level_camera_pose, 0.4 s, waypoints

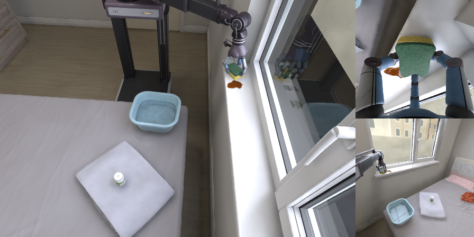R 312 729 882, 11 98 -15, 99 -10 3, 59, tips 0 -37 147, 32 19 147, -33 19 147. Camera 1198, 1 79 61, 100 -2 0
R578682470511598485599490503059t500500500i500500500m500500500

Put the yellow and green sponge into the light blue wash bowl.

R578683470511598485599490503040t500509498i490494497m511494497
